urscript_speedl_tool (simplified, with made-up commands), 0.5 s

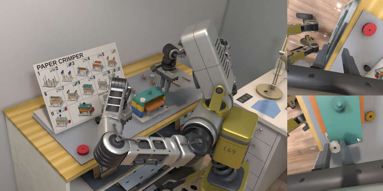R 198 885 1375, 0 100 0, -68 0 74, 22. L -22 847 981, 0 100 0, -83 0 56, 33. Base. Camera 1016, 6 56 82, 99 -10 0

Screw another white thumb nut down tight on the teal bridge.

right: speedl(in_tool([0.000, 0.000, 0.000, 0.00, 0.01, -1.64]), a=5)
right: rq_move(169)
left: speedl(in_tool([0.000, 0.000, 0.000, 0.00, 0.00, 0.00]), a=5)
left: rq_move(179)
set_base([0.000, 0.000, 0.000])
